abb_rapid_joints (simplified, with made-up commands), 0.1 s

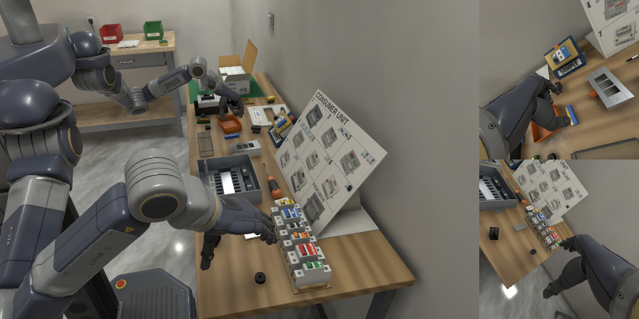R joints 88 65 -53 104 83 -95 -20, 401 -398 226, 0 0 -100, 91 43 0, 96, tips 15 -12 123, 21 106 124, 4 106 125, -13 107 122, -28 104 102. L joints 71 52 -66 99 45 -78 16, 516 356 114, 0 -4 -100, -100 -9 0, 37, tips 15 -12 125, 15 -83 126, 6 -44 74, -10 -41 66, -21 -39 59. Torso joints 606. Base. Camera 360 -756 656, 13 82 -56, 98 -18 -4
T_ROB_R: MoveAbsJ [87.6,64.7,-52.7,103.7,83.5,-94.9,-19.6], v10, fine, tool0;
T_ROB_R: g_MoveTo 96.0;
T_ROB_R: Set_thumb [14.9,-12.1,123.1];
T_ROB_R: Set_index [21.1,105.7,124.2];
T_ROB_R: Set_middle [4.0,106.3,125.3];
T_ROB_R: Set_ring [-12.5,106.7,121.6];
T_ROB_R: Set_little [-28.1,104.4,102.2];
T_ROB_L: MoveAbsJ [71.1,52.4,-66.1,98.6,44.6,-77.9,15.9], v10, fine, tool0;
T_ROB_L: g_MoveTo 36.7;
T_ROB_L: Set_thumb [15.3,-11.6,124.8];
T_ROB_L: Set_index [15.0,-83.0,126.1];
T_ROB_L: Set_middle [6.4,-43.5,74.2];
T_ROB_L: Set_ring [-10.1,-40.7,65.6];
T_ROB_L: Set_little [-21.0,-39.4,59.2];
Set_torso [606.2];
Set_base [0.0,0.0,0.0];

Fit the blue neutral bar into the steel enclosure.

T_ROB_L: MoveAbsJ [72.6,50.3,-66.3,97.3,45.2,-75.7,13.7], v100, fine, tool0;
T_ROB_L: g_MoveTo 52.9;
T_ROB_L: Set_thumb [15.3,0.0,124.6];
T_ROB_L: Set_index [15.5,-93.8,125.9];
T_ROB_L: Set_ring [-10.2,-40.6,65.7];
T_ROB_L: Set_little [-20.7,-39.4,59.3];
Set_base [0.0,-0.1,0.0];
